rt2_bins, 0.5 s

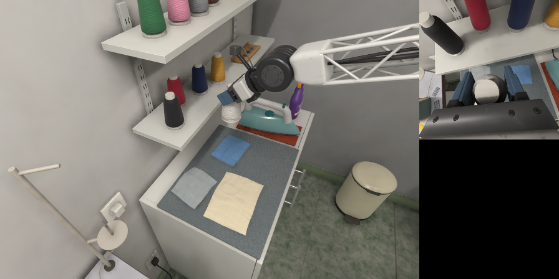R 238 -892 427, 19 -74 -64, -97 -24 0, 51. Camera 691 -476 825, -47 -54 -69, -73 69 -4

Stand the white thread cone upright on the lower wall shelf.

0 35 106 138 127 127 103 141
